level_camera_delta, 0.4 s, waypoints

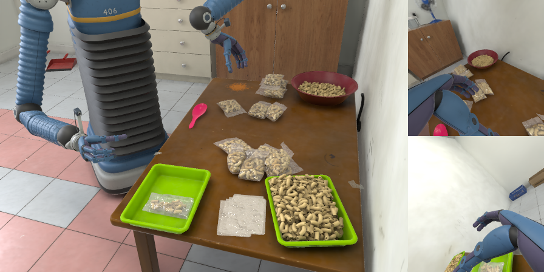R -303 615 948, 99 -7 -11, -11 -9 -99, 96, tips 15 -14 142, 24 96 142, 6 97 142, -8 31 71. L 106 529 1344, 32 87 -38, -54 -16 -82, 96, tips 15 14 142, 23 -96 142, 6 -96 142, -10 -97 137. Camera 1225, -2 53 85, 100 5 0

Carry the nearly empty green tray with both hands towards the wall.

R507512512477496525469t500514500i500483500m500482500r500500501 L477521433494521502474t500490500i500517500m500518500r500517500
